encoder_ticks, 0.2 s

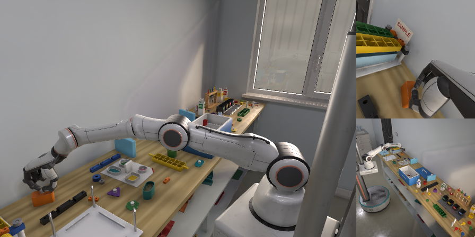R joints -32 72 33 -1 38 -22, 812 508 54, 8 5 -100, 78 62 9, 0, tips 25 51 154, 26 80 156, 9 63 89, -15 61 80, -31 59 73. Torso joints 569. Base. Camera -113 658 666, 65 -67 -35, -71 -70 2
1689,2866,2427,2032,2483,1794,0,25,51,154,26,80,156,9,63,89,-15,61,80,-31,59,73,569,0,0,2048

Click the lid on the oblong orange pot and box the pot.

1689,2866,2428,2025,2493,1794,0,28,68,147,29,64,148,9,63,89,-14,61,80,-31,59,73,568,0,0,2048
